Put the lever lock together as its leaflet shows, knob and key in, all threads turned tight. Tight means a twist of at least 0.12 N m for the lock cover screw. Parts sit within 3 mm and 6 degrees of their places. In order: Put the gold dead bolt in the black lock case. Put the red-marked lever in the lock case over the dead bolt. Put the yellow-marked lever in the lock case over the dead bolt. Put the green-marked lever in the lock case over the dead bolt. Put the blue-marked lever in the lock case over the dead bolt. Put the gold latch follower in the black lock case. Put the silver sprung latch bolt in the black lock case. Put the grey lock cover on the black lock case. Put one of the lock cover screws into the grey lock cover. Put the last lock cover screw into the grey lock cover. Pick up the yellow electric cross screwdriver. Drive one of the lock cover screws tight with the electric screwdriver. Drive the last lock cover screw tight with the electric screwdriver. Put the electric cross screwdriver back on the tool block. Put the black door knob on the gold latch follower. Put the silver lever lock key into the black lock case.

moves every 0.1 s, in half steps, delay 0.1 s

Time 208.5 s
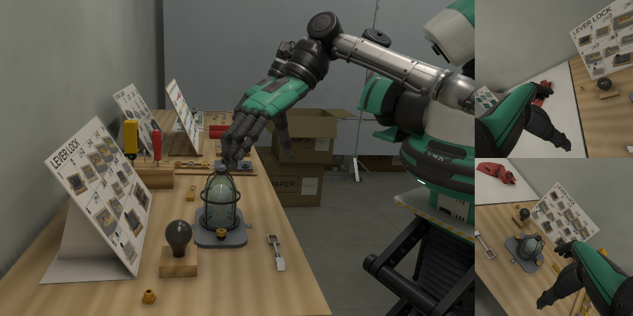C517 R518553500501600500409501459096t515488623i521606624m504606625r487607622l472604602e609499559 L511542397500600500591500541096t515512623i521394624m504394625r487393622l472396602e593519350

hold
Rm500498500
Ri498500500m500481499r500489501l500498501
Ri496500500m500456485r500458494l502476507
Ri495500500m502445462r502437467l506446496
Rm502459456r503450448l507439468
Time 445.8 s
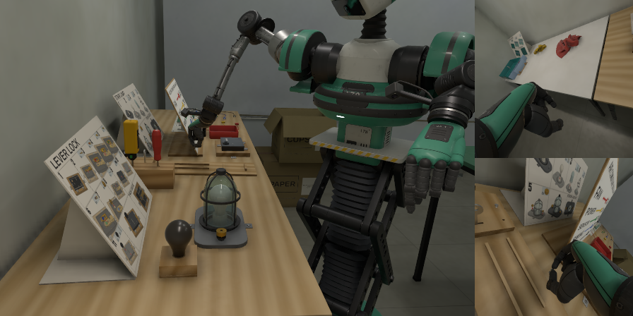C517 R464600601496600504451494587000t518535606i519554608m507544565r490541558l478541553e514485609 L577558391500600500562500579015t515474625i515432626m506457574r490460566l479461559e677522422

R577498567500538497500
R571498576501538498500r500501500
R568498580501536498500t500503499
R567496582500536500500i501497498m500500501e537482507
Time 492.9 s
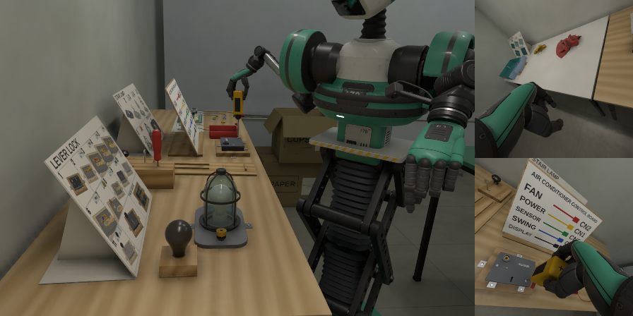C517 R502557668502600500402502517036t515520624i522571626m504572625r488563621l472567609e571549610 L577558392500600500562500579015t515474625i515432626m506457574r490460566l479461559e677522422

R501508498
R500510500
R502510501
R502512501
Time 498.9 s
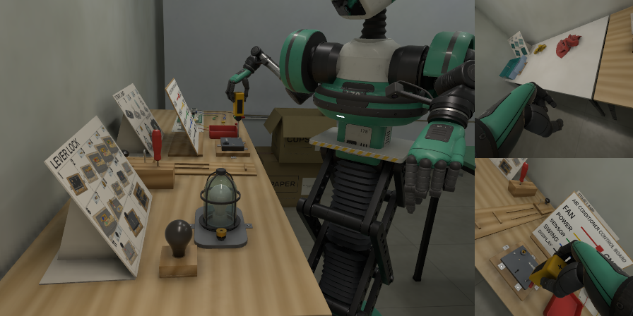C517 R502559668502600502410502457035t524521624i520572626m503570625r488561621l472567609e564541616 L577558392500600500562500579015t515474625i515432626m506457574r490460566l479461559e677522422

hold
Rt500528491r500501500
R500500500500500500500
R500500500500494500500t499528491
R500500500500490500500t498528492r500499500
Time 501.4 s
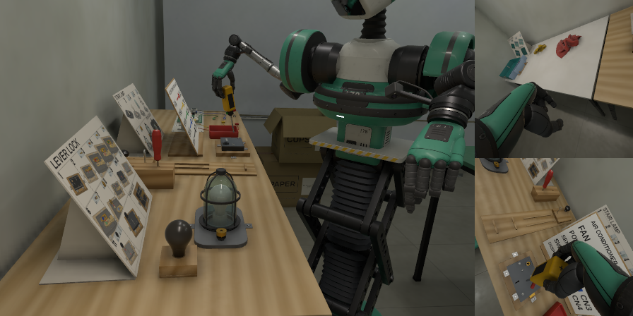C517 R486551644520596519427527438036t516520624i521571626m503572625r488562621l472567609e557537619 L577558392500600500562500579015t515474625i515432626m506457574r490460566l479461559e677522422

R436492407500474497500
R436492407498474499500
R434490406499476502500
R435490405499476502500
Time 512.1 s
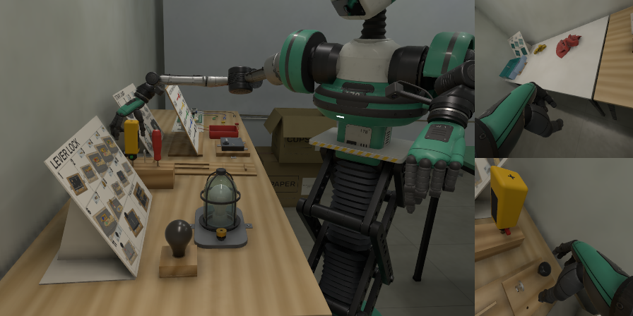C517 R403583578500600500418500442095t515492624i523602625m506601626r489544590l478546594e504533603 L577558392500600500562500579015t515474625i515432626m506457574r490460566l479461559e677522422

Rm501505500l501493467
Rl500502488
Rr501501497l501500496
R500500500l501500498
R500502500t500508502i500495501m500498500
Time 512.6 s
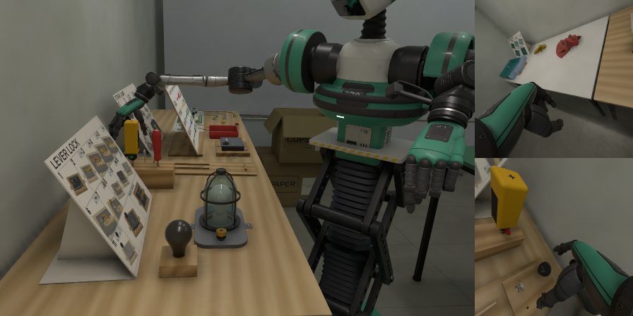C517 R403583578500600500418500442096t515488623i523606624m507606626r490540567l479539561e504533603 L577558392500600500562500579015t515474625i515432626m506457574r490460566l479461559e677522422

R494508498t500513502i500490501m500492500l500500499
R486516495t500516501i500486501m500488500
R483520493t500512500i500488500m500489500
R483522493t500509500i500489500m500489500e482490487
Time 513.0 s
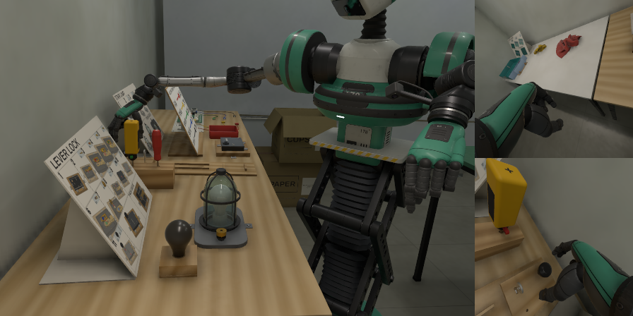C517 R401586577500600500418500442077t515503625i523593626m506597626r490541566l479539560e503533602 L577558392500600500562500579015t515474625i515432626m506457574r490460566l479461559e677522422

R483524493i500496500m500489500e479490485
R485522494499498502500i500496500m500495500e482492484
R486532495i501500500m500500499
R491544496t500506500i500498500m500500499r500500499l500500499
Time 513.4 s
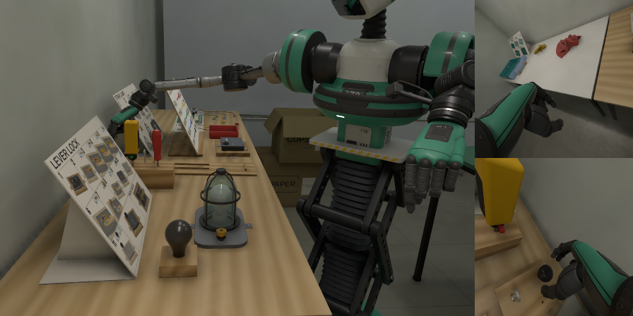C517 R397591576500600500419500441062t515509625i523585626m506586626r490541566l479539560e498531599 L577558392500600500562500579015t515474625i515432626m506457574r490460566l479461559e677522422

R495544497502500501500t499500500i500499500m500498500r500499500l501500500
R498538499t500503500i500497500m500496500
R500524500t500497500i500499500m500498501r500500501
hold
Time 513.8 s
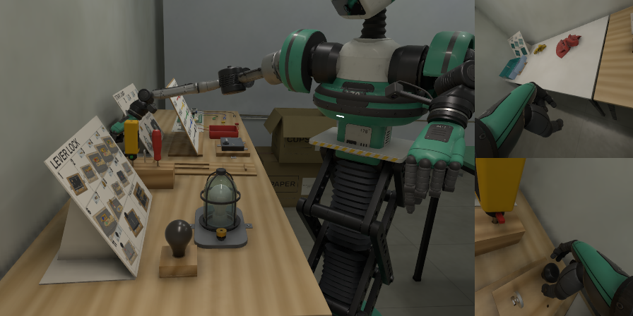C517 R396600576500600500419500442057t515512625i524583626m506584625r490540566l479539560e496533595 L577558392500600500562500579015t515474625i515432626m506457574r490460566l479461559e677522422

Ri500501500
hold
Rt500501500i500498500m500497500
R499500502t500504500i500495500m500495500
R497500505m500495500
Ri500495500m500494500
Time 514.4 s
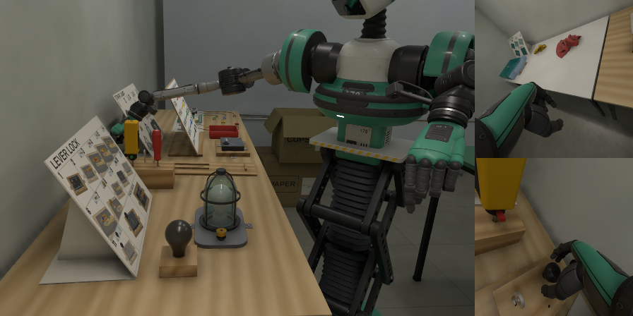C517 R396600576500600500419500441056t515510625i524582626m506582626r490540566l479539560e496534595 L577558392500600500562500579015t515474625i515432626m506457574r490460566l479461559e677522422

Rt500504500i500495500m500494500
Rt500504500i500495500m500494500
Rt500504500i500495500m500494500
Rt500504500i500494500m500494500
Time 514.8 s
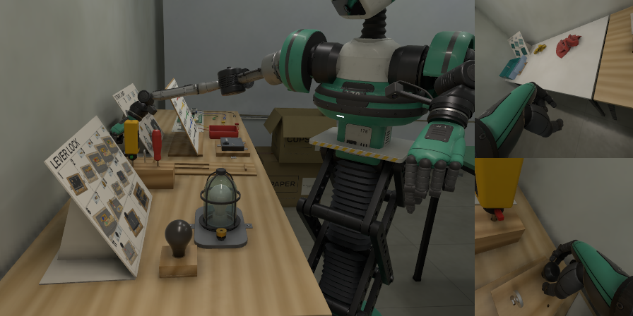C517 R396600576500600500419500442043t515516625i524575626m506574626r490540566l479539560e496534594 L577558392500600500562500579015t515474625i515432626m506457574r490460566l479461559e677522422

Rt500505500i500494500m500494500
Rt500500499i500494500m500499500
Rt500503500i500499500m500497499
Rt500509499i500497499m500495498r500500498l500500499
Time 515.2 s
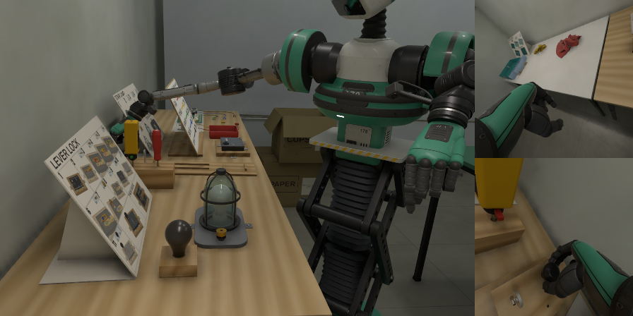C517 R396600576500600500419500442038t515517625i524570626m506570626r490540566l479539560e496534594 L577558392500600500562500579015t515474625i515432626m506457574r490460566l479461559e677522422

R502496501t501516497i499495498m500493497r500500497l500500497
R502472501t501517497i499493498m500492497
R502444501r500500497l501500497
R514424500r500500497l501501497
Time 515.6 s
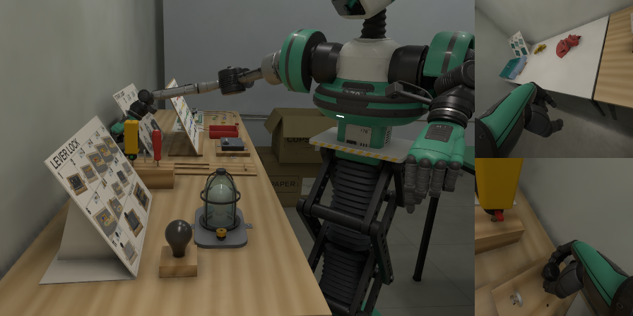C517 R396598576500600500419500442036t515519624i524569625m506570625r490540564l479539557e496533595 L577558392500600500562500579015t515474625i515432626m506457574r490460566l479461559e677522422

R530414499r500500497
R553418498498500499500r500500497l500500498
R572424500r500500497l500500498
R583432500
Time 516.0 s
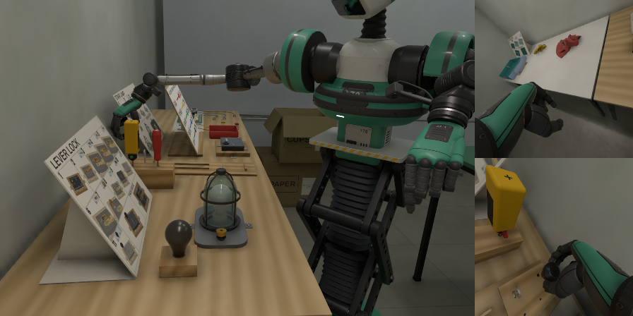C517 R404580576499600500419499441036t515519624i524569625m507570625r491540560l479539554e508533606 L577558391500600500562500579015t515474625i515432626m506457574r490460566l479461559e677522422

R589434500e571534531
R592438499r499501498l500501499e568538522
R593442505
R591462524
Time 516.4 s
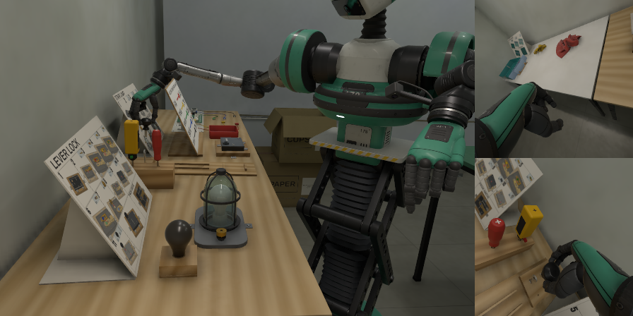C517 R421567576499600500419499441036t515519624i524569625m507570625r490540558l479540553e519538611 L577558392500600500562500579015t515474625i515432626m506457574r490460566l479461559e677522422

R589486544500498497500r500501499l500501499e573540505
R583508562e572548495
R576522572
R573530577r500502499
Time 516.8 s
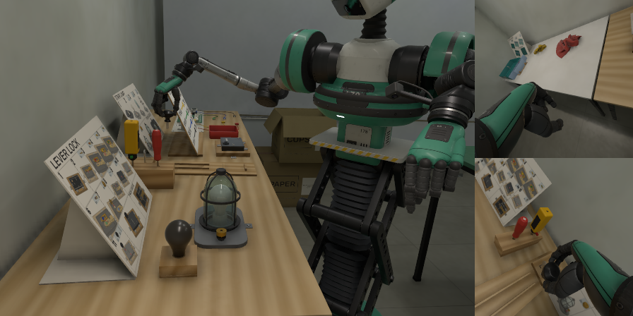C517 R439563585499600501419499441036t515519624i524569625m507570625r490541557l478541551e535546613 L577558392500600500562500579015t515474625i515432626m506457574r490460566l479461559e677522422

R573530577
R573530577500498497500
R573530577
R572528578
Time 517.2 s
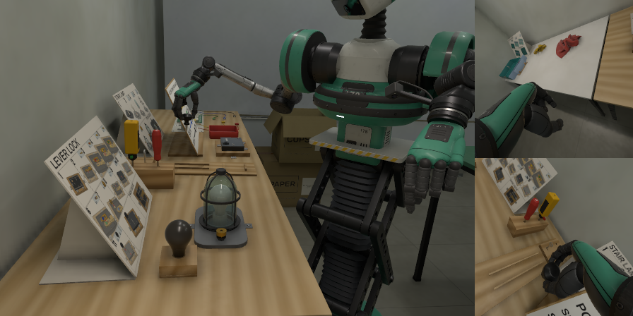C517 R454569602499600500420500441036t515519624i524569625m507570625r490543556l478541551e550551612 L577558392500600500562500579015t515474625i515432626m506457574r490460566l479461559e677522422

R572528578498498499500
R572528578
R573528577
R571526576e529510487
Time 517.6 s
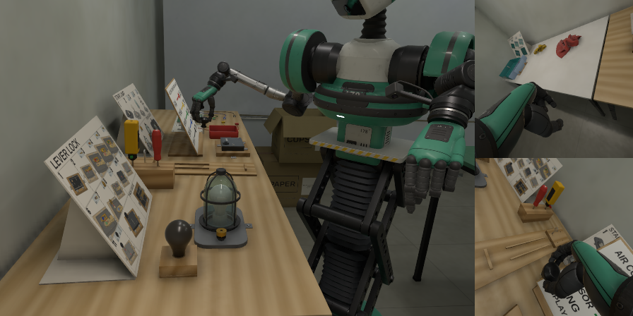C517 R469575619499600500420499440036t515519624i524569625m507570625r490543556l478541551e562552610 L577558392500600500562500579015t515474625i515432626m506457574r490460566l479461559e677522422

R571528576e519514484
R563528570501498498500e517506490
R556526560
R540528543
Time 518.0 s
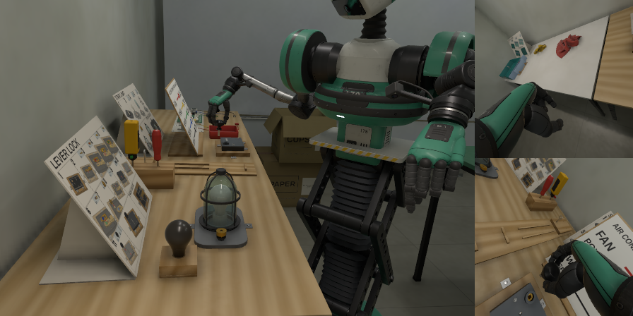C517 R484580635499600500420499439036t515519624i524569625m507570625r490543556l478541551e567554607 L577558392500600500562500579015t515474625i515432626m506457574r490460566l479461559e677522422

R524530525
R509522511
hold
R500500500
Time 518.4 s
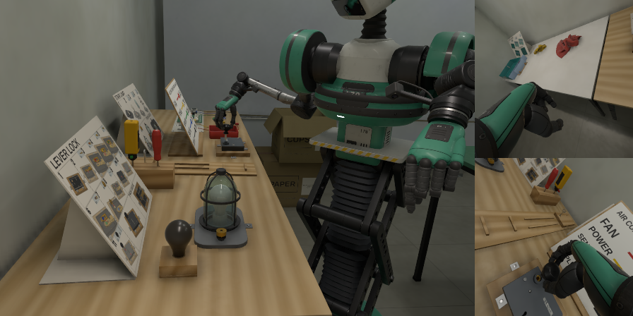C517 R490586642500600500421500439036t515519624i524569625m507570625r490543556l478541551e569554607 L577558392500600500562500579015t515474625i515432626m506457574r490460566l479461559e677522422

hold
hold
R500506500503498500500
R500514503506496499500
R500518503
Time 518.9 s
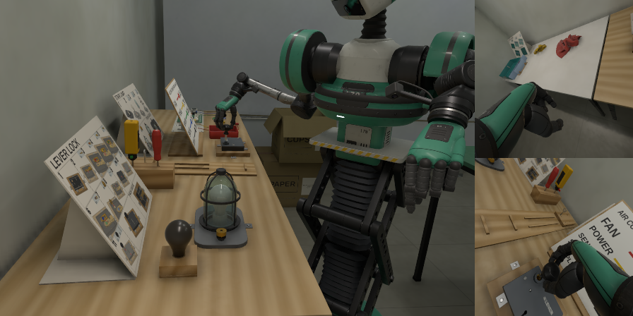C517 R490587642500600501421501439036t515519624i524569625m507570625r490543556l478541551e569554607 L577558392500600500562500579015t515474625i515432626m506457574r490460566l479461559e677522422

R502520501
R501514498
hold
R500500500
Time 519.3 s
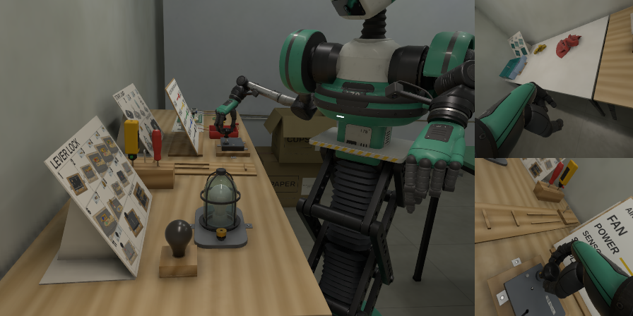C517 R490591643500600503422502438036t515519624i524569625m507570625r490543556l478541551e569555606 L577558392500600500562500579015t515474625i515432626m506457574r490460566l479461559e677522422

hold
R500500500500498500500
R500498500499496502500
R502496501500492503500
R502498501
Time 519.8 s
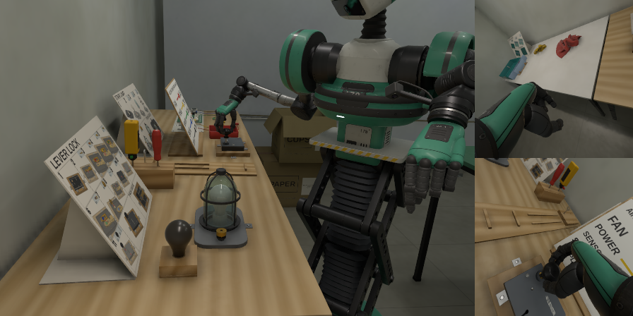C517 R490591643499600503424501435036t515519624i524569625m507570625r490543556l478541551e569555606 L577558392500600500562500579015t515474625i515432626m506457574r490460566l479461559e677522422

R502504501
R500508500
R500510500
R500508500
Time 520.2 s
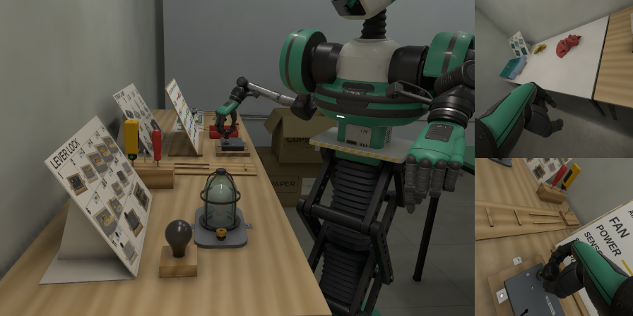C517 R490592643499600503424501435036t515519624i524569625m507570625r490543556l478541551e569555606 L577558392500600500562500579015t515474625i515432626m506457574r490460566l479461559e677522422

R500508500
R501508498
R501510498
R500508500
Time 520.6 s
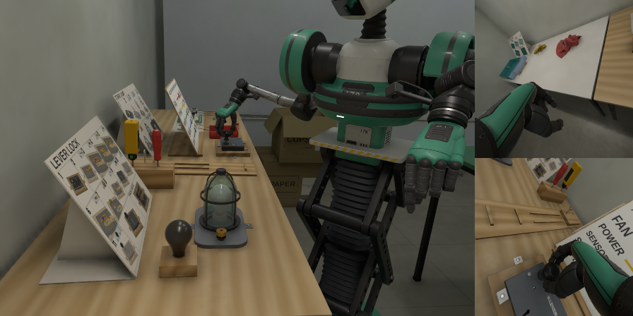C517 R490594643499600503424501435036t515519624i524569625m507570625r490543556l478541551e569555606 L577558392500600500562500579015t515474625i515432626m506457574r490460566l479461559e677522422

R500508500
R500506500
hold
hold
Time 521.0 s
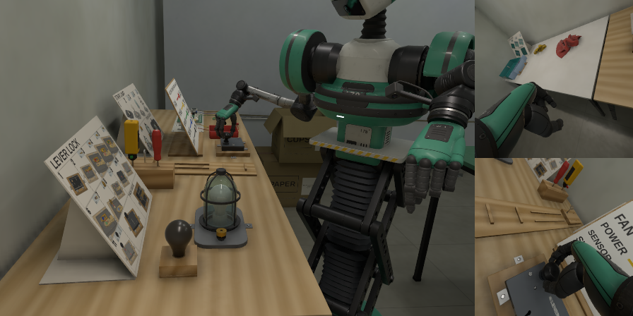C517 R490596643499600503424501435036t515519624i524569625m507570625r490543556l478541551e569556605 L577558392500600500562500579015t515474625i515432626m506457574r490460566l479461559e677522422

Rt501514497m499493498
Rt500506499i500497499m500497499
Rt500499500i500501500m501500500
Rt500499500m501501500
Rt500499500i500502500m500502500
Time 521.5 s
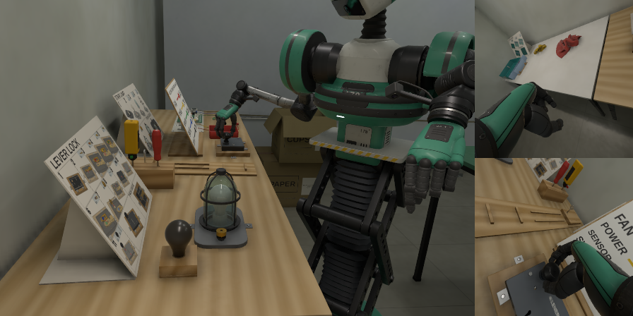C517 R490596643499600503424501435038t515518624i524570625m507571626r490543556l478541551e569556605 L577558392500600500562500579015t515474625i515432626m506457574r490460566l479461559e677522422

Rt500498500i500502500m500502500
Rt500496500i500504500m500504500
Rt500493500i500509500m500509500r500498504l500500503
Rt500496500r500499504l500499503
